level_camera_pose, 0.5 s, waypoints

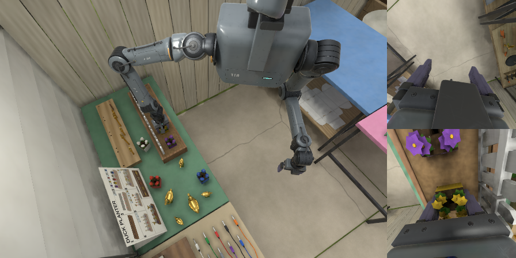R -275 1250 659, -1 100 1, -87 0 -49, 56. L 463 1219 355, 0 100 0, -98 0 17, 94. Base. Camera 2117, -5 89 46, 100 6 0
R431812415499600501413500451056 L616805339500600500402500517094 B500500500

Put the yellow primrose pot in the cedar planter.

R431813415500600502413501451070
